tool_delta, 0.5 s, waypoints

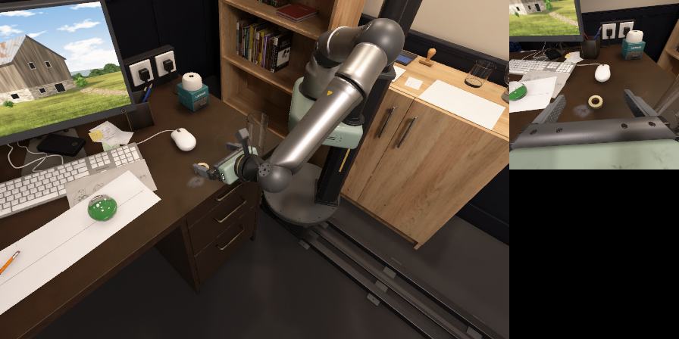R -76 561 552, -67 41 62, 68 -1 73, 110. Base. Camera 1418, 5 74 67, 100 -6 0

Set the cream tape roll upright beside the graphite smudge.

done
